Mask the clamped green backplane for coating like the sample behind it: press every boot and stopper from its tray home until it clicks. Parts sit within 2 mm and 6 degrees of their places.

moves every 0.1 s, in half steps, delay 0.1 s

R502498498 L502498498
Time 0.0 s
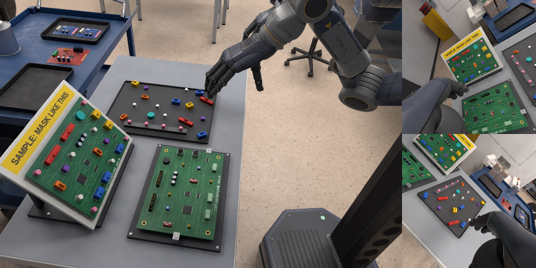C545 R557628482500600500400500492096t515488623i521606624m504606625r487607622l472604602e630636480 L524606394500600500600500508096t515512623i521394624m504394625r487393622l472396602e604609401

R502504498e500504502 L502504498
R502516498e500518500 L503516496e500518500
R502526498e500528500 L503526496e500528500
R502524498e499526504 L502526498e498526500
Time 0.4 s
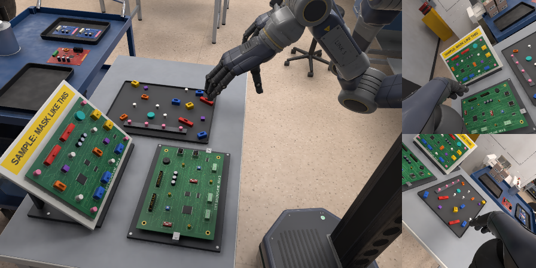C545 R557631482500600500400500492096t515488623i521606624m504606625r487607622l472604602e630637480 L524609394500600500600500508096t515512623i521394624m504394625r487393622l472396602e604611400

R502512498e499514504
hold
hold
hold
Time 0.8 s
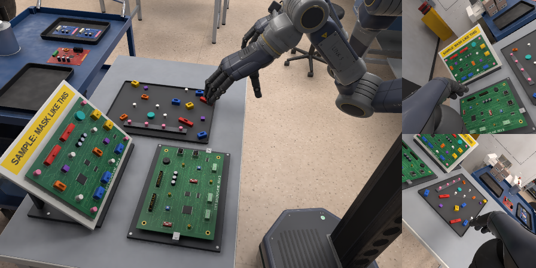C545 R557633482500600500400500492096t515488623i521606624m504606625r487607622l472604602e630641480 L524611394500600500600500508096t515512623i521394624m504394625r487393622l472396602e603614401

hold
hold
B505497504
B514490511
B526482519
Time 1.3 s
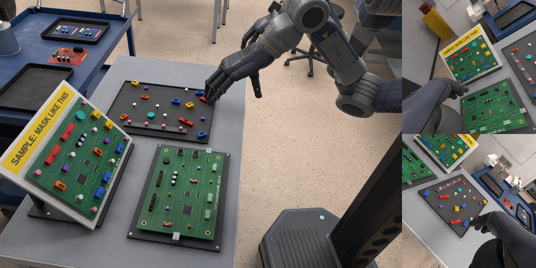C545 R556633482500600500400500491096t515488623i521606624m504606625r487607622l472604602e629641480 L523611393500600500600500509096t515512623i521394624m504394625r487393622l472396602e603614401

B536476526
B543471532
B548468536
B551466538
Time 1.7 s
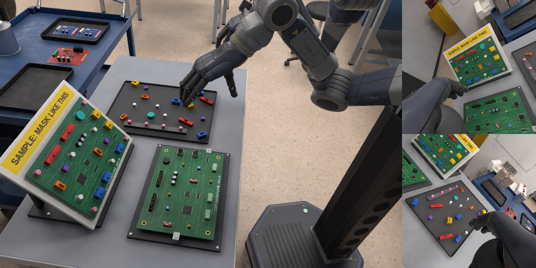C545 R531633484500600500401500483096t515488623i521606624m504606625r487607622l472604602e608641487 L506612393500600500599500517096t515512623i521394624m504394625r487393622l472396602e588614405

B552467538
B549469536
B543472532
B535476527
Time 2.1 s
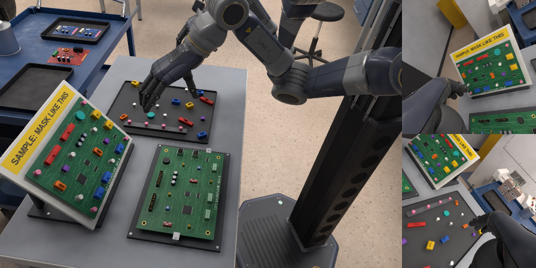C545 R495634481501600500404501471096t515488623i521606624m504606625r487607622l472604602e568641495 L482612388501600500596499529096t515512623i521394624m504394625r487393622l472396602e559614411

B527482520
B516489512
hold
hold
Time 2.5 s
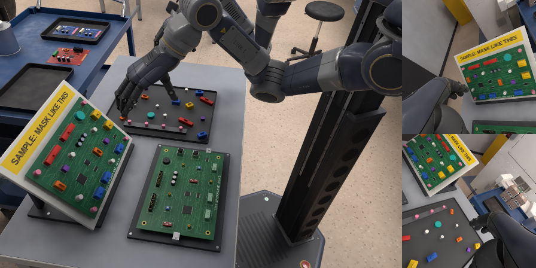C545 R484633479501600500406501467096t515488623i521606624m504606625r487607622l472604602e556641496 L474612386501600500594499533096t515512623i521394624m504394625r487393622l472396602e551615412

hold
hold
hold
hold
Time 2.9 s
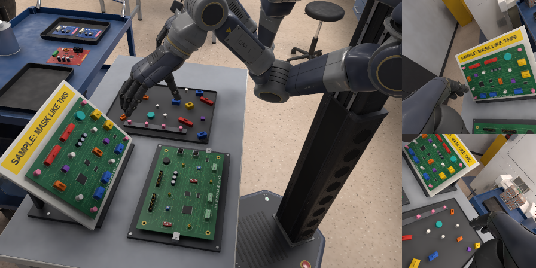C545 R485633479500600500406500467096t515488623i521606624m504606625r487607622l472604602e557641496 L476611385500600500594500533096t515512623i521394624m504394625r487393622l472396602e551614412

hold
hold
hold
hold
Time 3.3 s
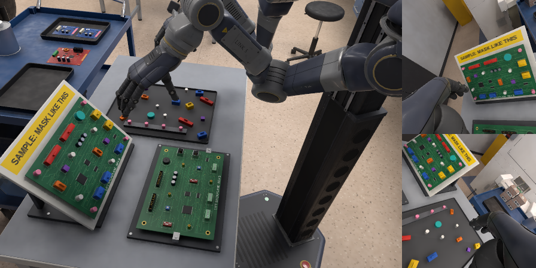C545 R485633479500600500406500467096t515488623i521606624m504606625r487607622l472604602e557641496 L475612386500600500594500533096t515512623i521394624m504394625r487393622l472396602e551614412

hold
Ri499500500m500490500r500497501
Ri497500500m500466493r500476499l501488505
Ri495500500m501445471r501442481l505457504
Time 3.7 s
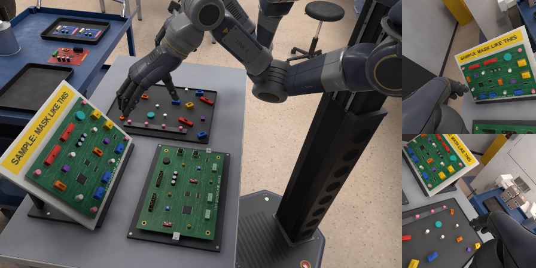C545 R485633479500600500406500467096t515488623i521606624m504600625r487604622l472604602e557641496 L475612386500600500594500533096t515512623i521394624m504394625r487393622l472396602e551614412

Ri495500500m502452457r502441455l507438480
Rm501474462r503463450l505451456
Rl503479459
Rm501498493r501499489l501498478
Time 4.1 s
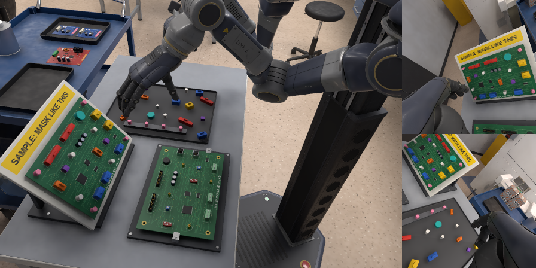C545 R485633479500600500406500467072t515488623i515605624m506544581r490540575l479538574e557641496 L475612386500600500594500533096t515512623i521394624m504394625r487393622l472396602e551614412

Rm501500495l500501492
Rr500500498
Rr500501496l500500497
hold
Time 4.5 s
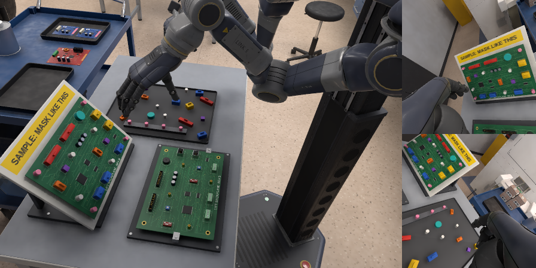C545 R485633479500600500406500467072t515488623i515605624m507544575r490540568l478539560e557641496 L475612386500600500594500533096t515512623i521394624m504394625r487393622l472396602e551614412

Rr500500498
Rt500502501i500494502
R506506499t500510502i500484502 L515498487
R513514499500498500500t500512501i500484501e511514466 L528498471
R523526497500490500500t500513501i500489500e519522437 L552500445
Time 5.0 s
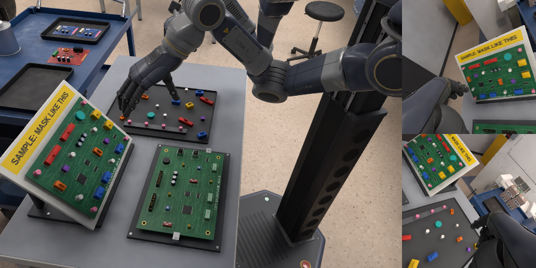C545 R485634480500600500406500467061t515493624i515594626m507544575r490540566l479539559e558642492 L477611384500600500594500533096t515512623i521394624m504394625r487393622l472396602e551615411

R531536496500482500500i500491499e525524411 L575500424
R535542497500480500500i500488500e523518401 L585498414e500516482
R535546499502480500500t500503498i500488500e518512404 L586498412e495492505
R533546501502480500500t500507499i500495500 L586500412e486464528
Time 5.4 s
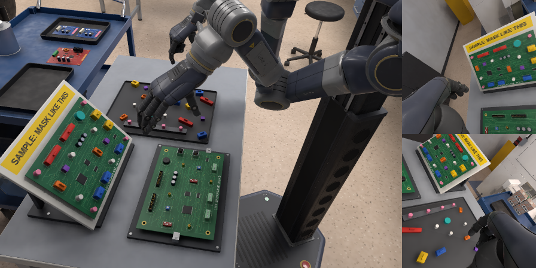C545 R491641479500600499410500457044t515504625i515582625m507544575r490540566l479539559e562646477 L490611370500600500594500533096t515512623i521394624m504394625r487393622l472396602e552619408

R533546501500480500500t500510500i500497500 L585498415e475440534
R535546499500478500500t500511500e510494433 L585498415e458420526
R535546499502478500500t500502500i500496500e511494447 L585500414e443404511
R533546497502480500500t501512498i502484497m500500498r500500498l500501499e513494458 L586500412e427390487
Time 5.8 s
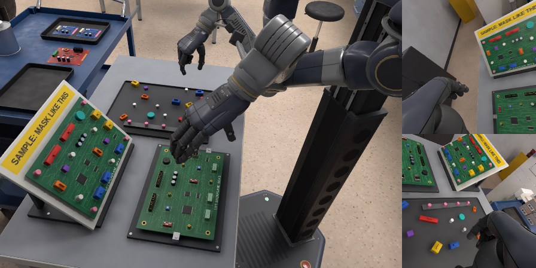C545 R499653479500600500419500442030t515515625i515575625m507544575r490540566l479539559e565646456 L510611349500600500594500533096t515512623i521394624m504394625r487393622l472396602e543602414

R533544497500480500500t500504500i499500500m499500500r499500500l500501500e514492464 L586500412e419378459
R535544497500478500500t500502500i500502500e512492472 L586500412e419368426
R535544499500478500500t499499500i499509501m500500501r500500501e513492478 L585500414e427364397
R533546499500480498500e516494483 L585498414e445364370
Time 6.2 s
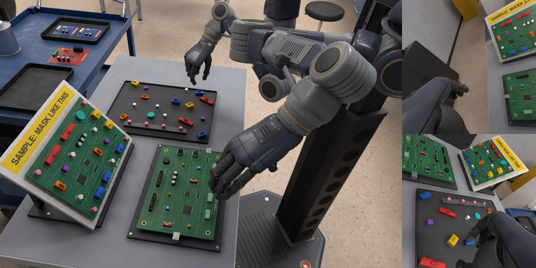C545 R505662479499600500427499431023t516520624i515571625m506544574r490540566l478539559e567644450 L526612332500600500594500533096t515512623i521394624m504394625r487393622l472396602e529581405

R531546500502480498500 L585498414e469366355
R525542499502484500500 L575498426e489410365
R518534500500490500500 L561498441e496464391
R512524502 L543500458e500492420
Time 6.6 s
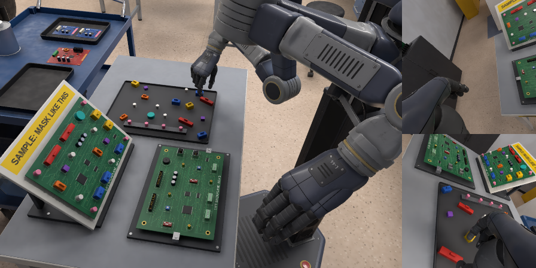C545 R511673478500600500439500421025t515520624i515574625m506544574r490540566l478540559e570643445 L544612312500600500594500533096t515512623i521394624m504394625r487393622l472396602e521553370

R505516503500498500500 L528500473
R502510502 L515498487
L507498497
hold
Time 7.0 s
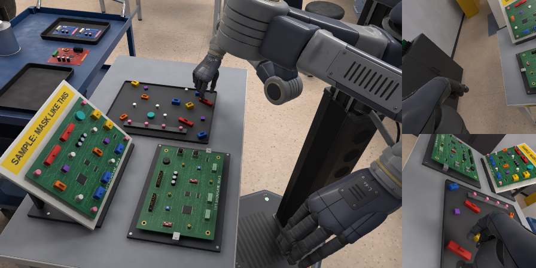C545 R512676479500600500440500420025t515520624i515574625m506544574r490540566l478540559e570642445 L549612307500600500594500533096t515512623i521394624m504394625r487393622l472396602e521553362

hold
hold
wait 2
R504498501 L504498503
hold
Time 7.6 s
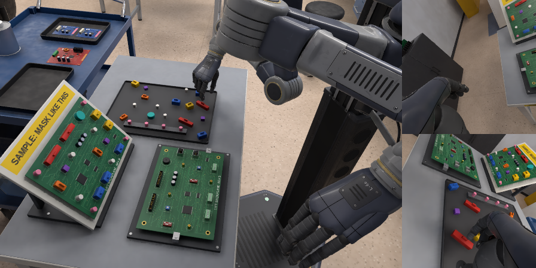C545 R512676479500600500440500420025t515520624i515575625m506544574r490540566l478540559e570642445 L550612307500600500594500533096t515512623i521394624m504394625r487393622l472396602e521553362

hold
hold
R487488483500506500500
R474480466500510500500
R478496469500510500500
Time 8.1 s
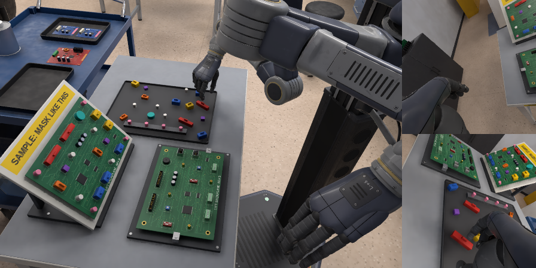C545 R510675476500600500438500422025t515520624i515575625m506544574r490540566l478540559e571642443 L550611307500600500594500533096t515512623i521394624m504394625r487393622l472396602e521553362

R490516481500508500500
R497516493
hold
hold
